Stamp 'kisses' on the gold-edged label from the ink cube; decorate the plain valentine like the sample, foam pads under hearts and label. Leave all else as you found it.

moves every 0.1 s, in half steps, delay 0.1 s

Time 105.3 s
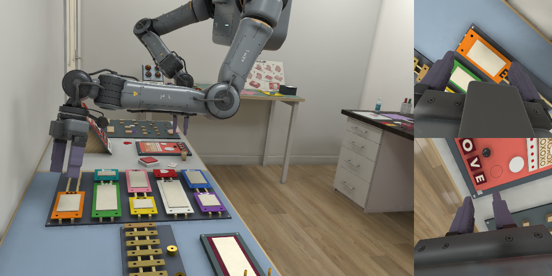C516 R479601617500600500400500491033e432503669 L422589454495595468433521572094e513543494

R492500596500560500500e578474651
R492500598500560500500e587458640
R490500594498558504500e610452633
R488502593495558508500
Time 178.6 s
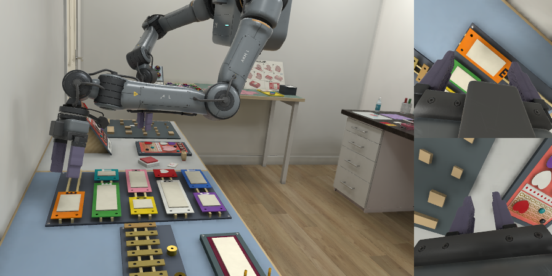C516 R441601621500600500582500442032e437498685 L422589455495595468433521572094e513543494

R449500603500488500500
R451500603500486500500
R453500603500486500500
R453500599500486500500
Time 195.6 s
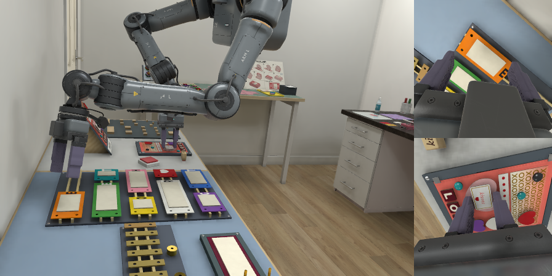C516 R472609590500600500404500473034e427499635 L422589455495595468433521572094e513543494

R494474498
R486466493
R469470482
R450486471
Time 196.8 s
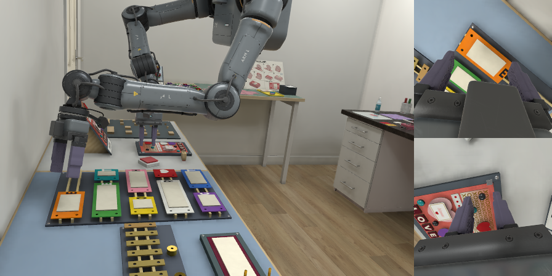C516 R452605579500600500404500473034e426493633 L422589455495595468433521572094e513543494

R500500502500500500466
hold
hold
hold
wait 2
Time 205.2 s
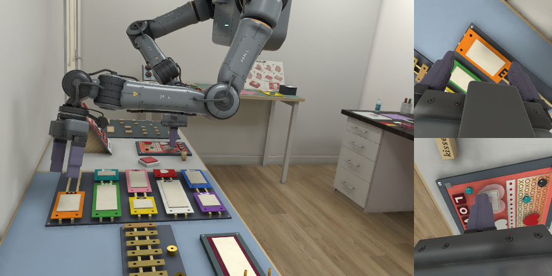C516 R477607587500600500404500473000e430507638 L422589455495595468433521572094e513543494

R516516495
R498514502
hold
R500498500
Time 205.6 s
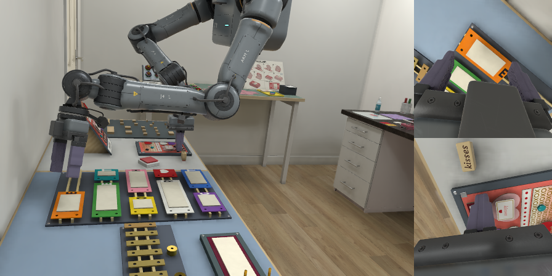C516 R482609585500600500404500473000e433511633 L422589455495595468433521572094e513543494

R502490504
R515492517
R528500528
R525510522
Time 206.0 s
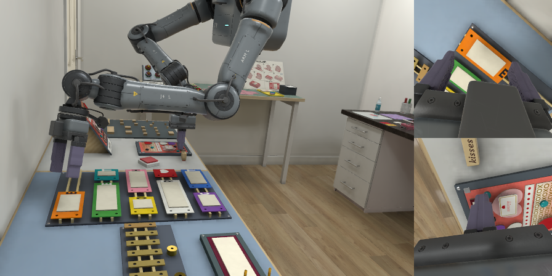C516 R484608587500600500404500473000e433511634 L422589455495595468433521572094e513543494

R508512507
R498510500
R498506500
R500498500
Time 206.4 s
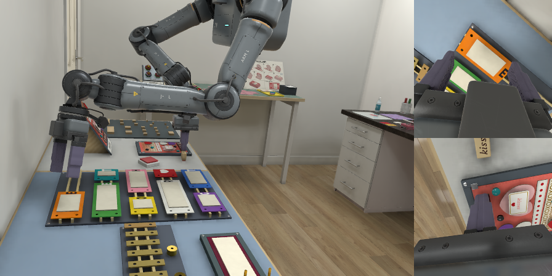C516 R486610589500600500404500473000e434512635 L422589455495595468433521572094e513543494

R498490504
R492492524
R487500541
R492506532
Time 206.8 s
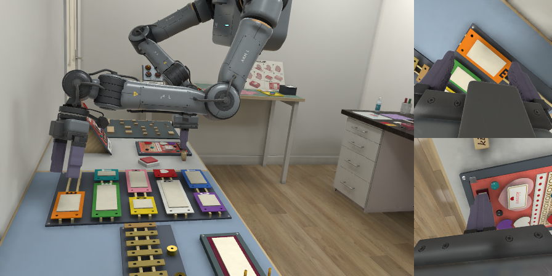C516 R485609593500600500404500473000e433511637 L422589454495595468433521572094e513543494

R497510510
R500510500
R500508500
hold
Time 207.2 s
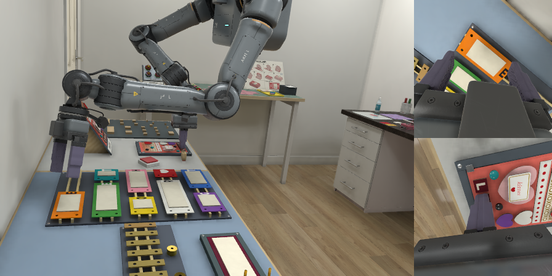C516 R484610595500600500404500473000e432511641 L422589455495595468433521572094e513543494

hold
R500498500
R500490504
R493492522
R485500539
R490506531
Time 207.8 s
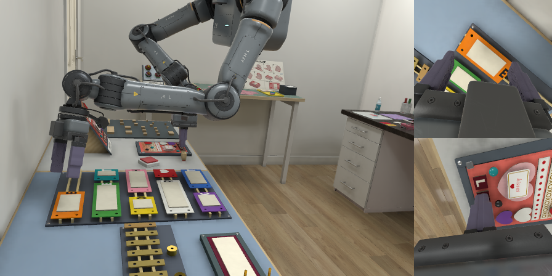C516 R484609597500600500404500473000e432510643 L423589454495595468433521572094e513543494

R497510512
R500510498
hold
R500498498
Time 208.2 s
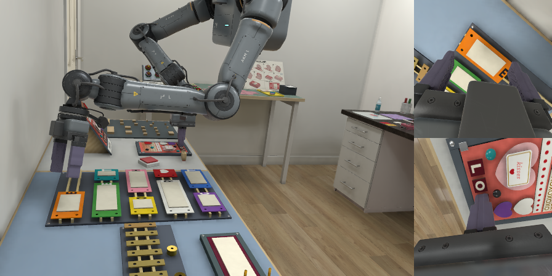C516 R482610602500600500404500473000e432509648 L422589455495595468433521572094e513543494

R500490502
R494492524
R487500541e495482542
R490506531
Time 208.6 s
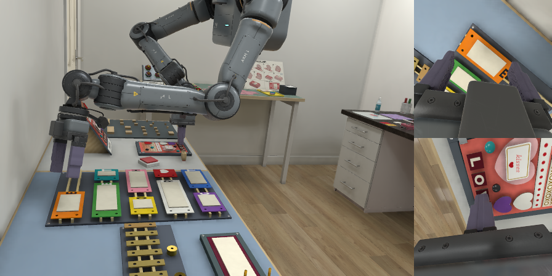C516 R482609605500600500404500473000e431508651 L423589454495595468433521572094e513543494

R497508510
R502510500
Re509512513
R502496500
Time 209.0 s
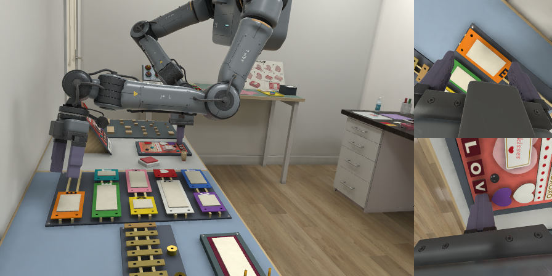C516 R481610608500600500404500473000e431507655 L422589455495595468433521572094e513543494

R502486500e505506514
R500472500
R500468502
R498478500
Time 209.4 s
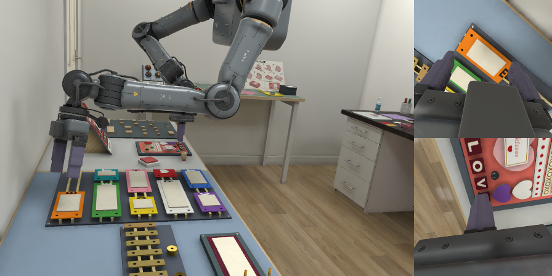C516 R481606608500600500404500473000e432508657 L423589455495595468433521572094e513543494

hold
hold
hold
R497492492500500502540
R489480479500500502540
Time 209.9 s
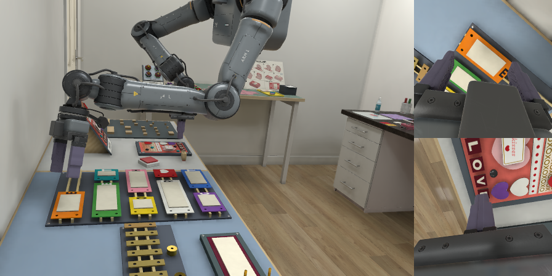C516 R481604608500600500404500473000e431506657 L422589455495595468433521572094e513543494

R478464463500500500540
R469448448500500498540
R460430431500500500540e468434432
R457422423500500500540e466404414
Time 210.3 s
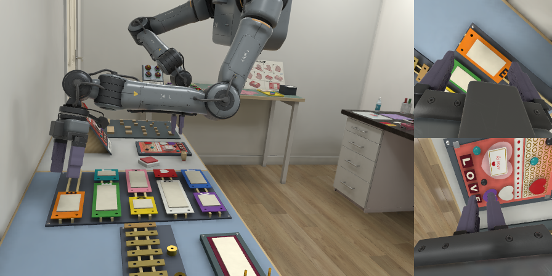C516 R477598602500600500404500473018e428502651 L423589455495595468433521572094e513543494

R458428429500500500540e477402424
R468440444500500500536e489428451
R479458461e496448466
R488476475e498454472
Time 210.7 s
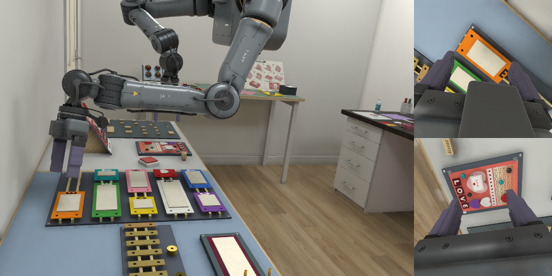C516 R468580585500600500404500473082e423483635 L422589455495595468433521572094e513543494

R493490490
hold
R502500500
hold
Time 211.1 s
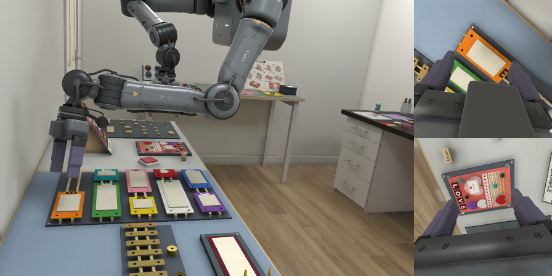C516 R466577582500600500404500473090e422477632 L422589455495595468433521572094e513543494

hold
hold
hold
hold
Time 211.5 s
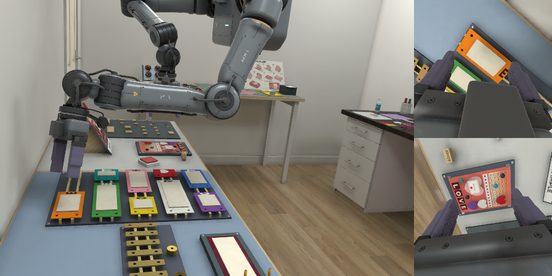C516 R466577582500600499404500473090e422477632 L422589455495595468433521572094e513543494

hold
hold
hold
hold
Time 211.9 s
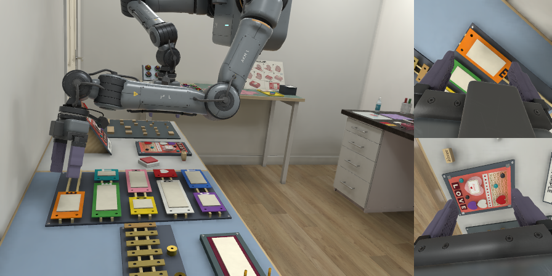C516 R466577582500600499404500473090e422477632 L422589455495595468433521572094e513543494

done
